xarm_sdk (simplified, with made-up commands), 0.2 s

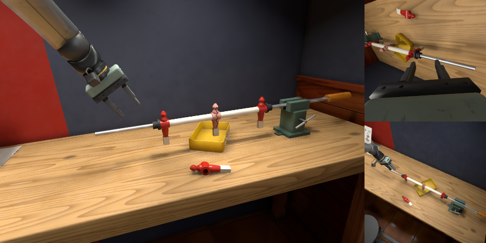R 553 -216 208, 17 -49 -85, -4 86 -50, 50. Base. Camera -100 -237 383, 92 -20 -35, -24 -97 -7
arm.set_servo_cartesian([553.1, -215.8, 207.5, -149.5, 7.6, -173.2])
arm.set_gripper_position(386)
base.move(0.0, 0.0, 0.0)

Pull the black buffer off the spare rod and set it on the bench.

arm.set_servo_cartesian([561.6, -222.1, 196.1, -145.2, -3.5, -156.4])
